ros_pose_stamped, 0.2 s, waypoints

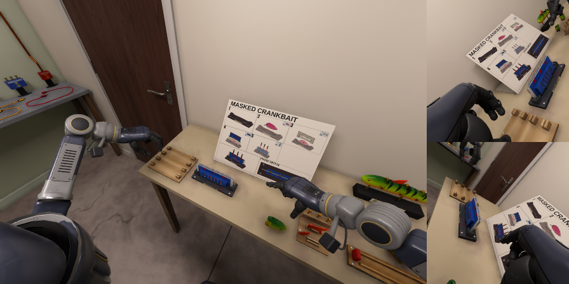R 423 -122 123, 22 26 -94, 60 72 34, 71, tips 15 -12 123, 15 105 124, 6 43 78, -10 40 66, -21 39 59. L 483 361 163, 21 -26 -94, -61 72 -34, 30, tips 15 -24 124, 24 -69 125, 6 -70 125, -10 -40 66, -21 -39 60. Base. Camera 113 22 614, 71 19 -67, 26 -97 0
right_pose: {position: {x: 0.4231, y: -0.1216, z: 0.1234}, orientation: {x: 0.336, y: 0.926, z: 0.162, w: 0.060}}
right_gripper: {position: 0.0712}
right_thumb: {thumb_x: 0.0153, thumb_y: -0.0119, thumb_z: 0.1231}
right_index: {index_x: 0.0154, index_y: 0.1054, index_z: 0.1238}
right_middle: {middle_x: 0.0060, middle_y: 0.0433, middle_z: 0.0783}
right_ring: {ring_x: -0.0096, ring_y: 0.0401, ring_z: 0.0658}
right_little: {little_x: -0.0212, little_y: 0.0387, little_z: 0.0594}
left_pose: {position: {x: 0.4826, y: 0.3612, z: 0.1629}, orientation: {x: -0.338, y: 0.925, z: -0.161, w: 0.057}}
left_gripper: {position: 0.0300}
left_thumb: {thumb_x: 0.0149, thumb_y: -0.0243, thumb_z: 0.1240}
left_index: {index_x: 0.0238, index_y: -0.0689, index_z: 0.1252}
left_middle: {middle_x: 0.0062, middle_y: -0.0697, middle_z: 0.1251}
left_ring: {ring_x: -0.0098, ring_y: -0.0401, ring_z: 0.0660}
left_little: {little_x: -0.0214, little_y: -0.0390, little_z: 0.0595}
base: {forward: 0.0000, left: 0.0000, turn_left: 0.000}

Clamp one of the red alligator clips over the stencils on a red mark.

right_pose: {position: {x: 0.4233, y: -0.1226, z: 0.1237}, orientation: {x: 0.338, y: 0.925, z: 0.162, w: 0.060}}
right_gripper: {position: 0.0704}
right_thumb: {thumb_x: 0.0154, thumb_y: -0.0104, thumb_z: 0.1236}
right_index: {index_x: 0.0152, index_y: 0.1031, index_z: 0.1242}
right_middle: {middle_x: 0.0058, middle_y: 0.0435, middle_z: 0.0742}
right_ring: {ring_x: -0.0097, ring_y: 0.0401, ring_z: 0.0658}
right_little: {little_x: -0.0210, little_y: 0.0386, little_z: 0.0593}
left_pose: {position: {x: 0.4825, y: 0.3611, z: 0.1630}, orientation: {x: -0.338, y: 0.925, z: -0.160, w: 0.057}}
left_thumb: {thumb_x: 0.0149, thumb_y: -0.0245, thumb_z: 0.1240}
left_index: {index_x: 0.0238, index_y: -0.0688, index_z: 0.1252}
left_middle: {middle_x: 0.0062, middle_y: -0.0700, middle_z: 0.1249}
left_ring: {ring_x: -0.0099, ring_y: -0.0401, ring_z: 0.0660}
left_little: {little_x: -0.0209, little_y: -0.0388, little_z: 0.0592}
base: {forward: 0.0000, left: 0.0001, turn_left: 0.000}
